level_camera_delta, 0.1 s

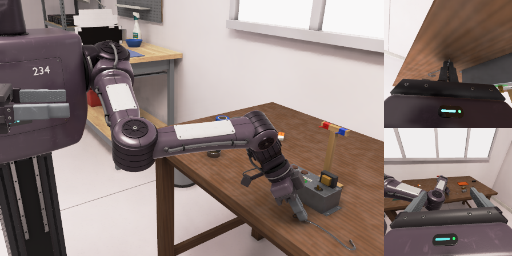R -213 178 532, 93 7 37, 37 -10 -92, 110. L 296 537 729, 52 84 -18, 33 0 94, 2. Camera 555, 1 38 92, 100 -2 0

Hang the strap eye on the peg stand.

R500500500500500500500 L500480500500500500498
